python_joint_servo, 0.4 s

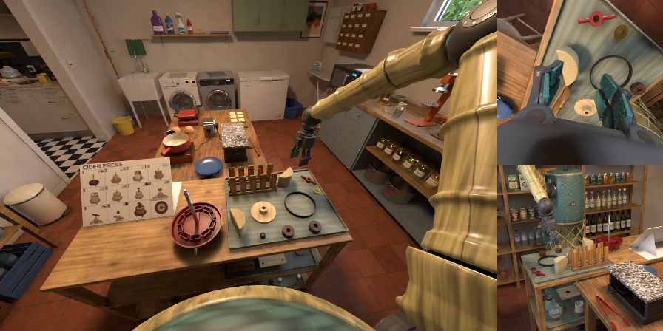R joints 136 28 10 94 -32 -49 -94, 780 -369 209, -3 8 -100, -97 -25 1, 66. Torso joints 664. Base. Head -8 40. Camera 135 -13 742, 76 -11 -64, -14 -99 0
arm.servo_j([2.375, 0.493, 0.181, 1.645, -0.555, -0.850, -1.638])
arm.gripper.move(0.066)
torso.move(0.664)
base.move(0.000, 0.000, 0.000)
head.move(-0.139, 0.698)

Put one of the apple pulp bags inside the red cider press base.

arm.servo_j([2.195, 0.526, 0.308, 1.511, -0.648, -0.895, -1.994])
head.move(-0.137, 0.698)
